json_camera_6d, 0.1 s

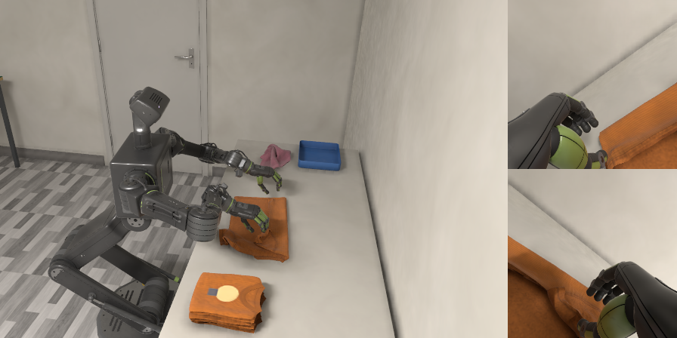R 16 226 1657, 36 84 40, 93 -28 -26, 35, tips 15 22 124, 21 72 125, 4 72 125, -12 72 121, -27 74 109. L 82 92 1923, 37 83 42, -93 32 19, 35, tips 15 -22 124, 21 -72 126, 4 -72 126, -13 -72 122, -28 -75 109. Base. Camera 1827, 4 -88 -47
{"right": {"position": [0.016, 0.226, 1.657], "rotation": [0.103, -0.463, 0.881, 0.926, -0.279, -0.255], "gripper": 0.035, "thumb": [0.015, 0.022, 0.124], "index": [0.021, 0.072, 0.125], "middle": [0.004, 0.072, 0.125], "ring": [-0.012, 0.072, 0.121], "little": [-0.027, 0.074, 0.109]}, "left": {"position": [0.082, 0.092, 1.923], "rotation": [-0.021, 0.463, -0.886, -0.929, 0.320, 0.189], "gripper": 0.035, "thumb": [0.015, -0.022, 0.124], "index": [0.021, -0.072, 0.126], "middle": [0.004, -0.072, 0.126], "ring": [-0.013, -0.072, 0.122], "little": [-0.028, -0.075, 0.109]}, "base": [0.000, 0.000, 0.000]}

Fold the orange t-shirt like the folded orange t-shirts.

{"right": {"position": [0.005, 0.199, 1.640], "rotation": [0.094, -0.459, 0.884, 0.947, -0.231, -0.221], "gripper": 0.040, "thumb": [0.015, 0.019, 0.124], "index": [0.021, 0.074, 0.125], "middle": [0.004, 0.074, 0.125], "ring": [-0.012, 0.075, 0.121], "little": [-0.027, 0.077, 0.109]}, "left": {"position": [0.069, 0.064, 1.911], "rotation": [-0.030, 0.469, -0.882, -0.952, 0.255, 0.168], "gripper": 0.040, "thumb": [0.015, -0.019, 0.124], "index": [0.021, -0.075, 0.126], "middle": [0.004, -0.074, 0.126], "ring": [-0.013, -0.075, 0.122], "little": [-0.028, -0.077, 0.109]}, "base": [0.000, 0.000, 0.000]}
